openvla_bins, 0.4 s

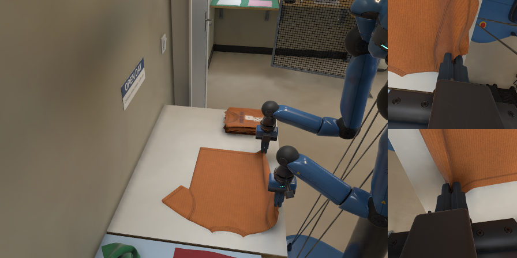R 330 98 1568, 0 82 57, -98 -10 14, 5. L 316 276 1253, 0 82 57, 99 10 -14, 5. Base. Camera 1023, 0 -82 -57

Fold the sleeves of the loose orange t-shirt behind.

117 123 127 128 128 128 19 97 115 125 128 128 128 18 128 128 128
